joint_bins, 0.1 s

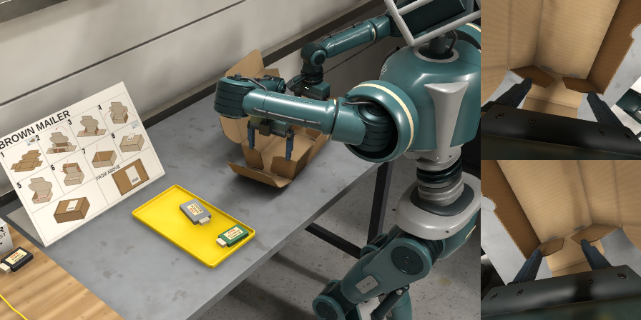R joints 84 34 -98 101 82 -80 -24, 445 -118 92, 1 1 -100, 100 3 1, 76. L joints 100 32 -117 108 90 -66 -3, 415 117 94, 2 -1 -100, -98 -21 -2, 108. Torso joints 409. Base. Camera -489 1277 1120, 54 -61 -59, -76 -65 -1

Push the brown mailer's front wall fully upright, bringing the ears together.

128 128 128 128 128 128 128 176 128 128 128 128 128 128 128 251 128 128 128 128
